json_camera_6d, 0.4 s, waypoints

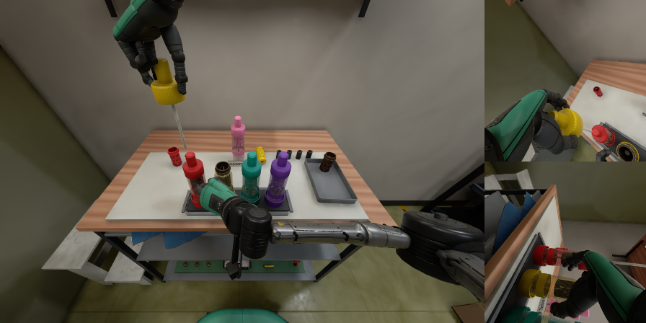R -61 93 478, 11 -8 99, -97 -24 9, 73, tips 15 3 124, 24 91 125, 7 91 125, -10 41 65, -21 39 57. L -150 -156 327, 0 75 67, 89 30 -34, 50, tips 15 -13 124, 24 -77 125, 6 -79 125, -11 -43 56, -22 -42 51. Base. Head 0 38. Camera 521, 0 -75 -67
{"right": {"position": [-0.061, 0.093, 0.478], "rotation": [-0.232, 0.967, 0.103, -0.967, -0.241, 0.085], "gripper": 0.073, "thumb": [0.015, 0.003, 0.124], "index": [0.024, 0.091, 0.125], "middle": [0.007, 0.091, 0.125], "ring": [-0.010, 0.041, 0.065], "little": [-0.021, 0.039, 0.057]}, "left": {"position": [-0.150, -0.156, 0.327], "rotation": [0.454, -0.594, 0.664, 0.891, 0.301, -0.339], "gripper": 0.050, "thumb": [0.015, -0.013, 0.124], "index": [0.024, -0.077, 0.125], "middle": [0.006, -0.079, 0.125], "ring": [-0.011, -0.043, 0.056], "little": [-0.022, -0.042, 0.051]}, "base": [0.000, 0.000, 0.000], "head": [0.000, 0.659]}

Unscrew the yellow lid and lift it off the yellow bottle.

{"right": {"position": [-0.062, 0.064, 0.459], "rotation": [-0.366, 0.918, -0.153, -0.924, -0.339, 0.177], "gripper": 0.058, "thumb": [0.015, 0.009, 0.124], "index": [0.024, 0.081, 0.125], "middle": [0.007, 0.080, 0.125], "ring": [-0.010, 0.041, 0.066], "little": [-0.021, 0.039, 0.059]}, "left": {"position": [-0.240, -0.154, 0.326], "rotation": [0.453, -0.592, 0.667, 0.891, 0.303, -0.337], "gripper": 0.036, "thumb": [0.019, -0.057, 0.110], "index": [0.022, -0.054, 0.119], "middle": [0.006, -0.055, 0.118], "ring": [-0.010, -0.043, 0.056], "little": [-0.022, -0.041, 0.052]}, "base": [0.000, 0.000, 0.000], "head": [0.000, 0.659]}
